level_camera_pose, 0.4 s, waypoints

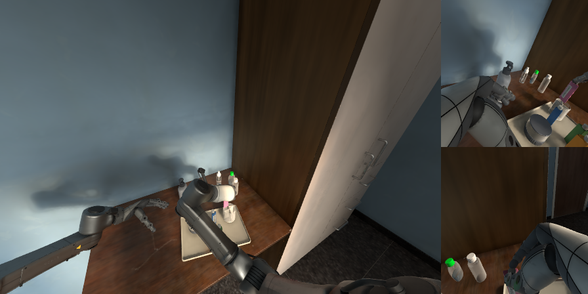R 28 541 533, 1 75 66, 100 1 -2, 2, tips 16 38 134, 18 63 135, 7 49 67, -11 47 60. L -272 600 441, 82 57 -9, -10 -1 -99, 104, tips 9 10 133, 25 -112 135, 6 -113 135, -11 -113 131. Base. Camera 742, 0 48 87, 100 0 0
R507635383501575566600501498002t500500500i500500500m500500500r500500500 L432650360582557491490499401104t500500500i500500500m500500500r500500500 B500500500

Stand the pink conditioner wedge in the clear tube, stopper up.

R508637384505575565600500492000t501516495i502484494m500499500r500499500 L432650360581557491490499401104
